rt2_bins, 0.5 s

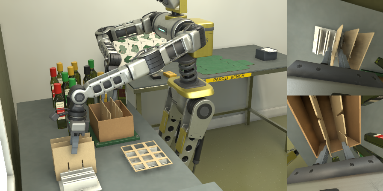R 392 -13 887, 21 0 -98, 98 3 21, 42. L 615 404 885, 18 4 -98, 3 -100 -3, 22. Base. Camera 714 1587 1522, -28 -89 -35, -95 31 -3

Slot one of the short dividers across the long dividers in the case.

0 128 128 128 128 128 128 157 128 128 126 128 128 128 255 128 128 128
